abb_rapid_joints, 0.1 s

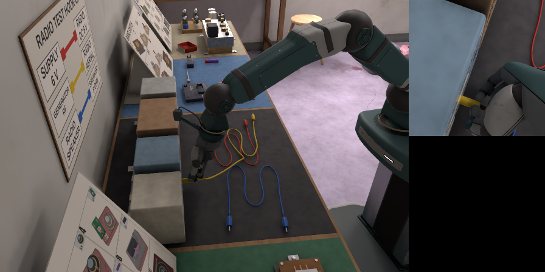R joints -7 43 71 52 127, 737 105 43, 47 55 -69, -23 -68 -70, 0, tips 17 36 106, 19 56 108, 7 46 62. Torso joints 472. Base. Camera 833 772 655, -16 -81 -57, -98 22 -3
MoveAbsJ [-7.3,43.3,71.3,51.6,126.6], vmax, fine, tool0;
g_MoveTo 0.0;
Set_thumb [17.2,35.7,105.6];
Set_index [18.6,55.9,107.8];
Set_middle [6.5,45.6,62.1];
Set_torso [471.8];
Set_base [0.0,0.0,0.0];

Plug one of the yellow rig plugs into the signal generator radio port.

MoveAbsJ [-7.3,43.3,71.3,51.8,126.8], vmax, fine, tool0;
Set_thumb [18.2,41.7,102.6];
Set_index [19.6,49.9,104.8];
Set_middle [6.5,45.6,62.2];
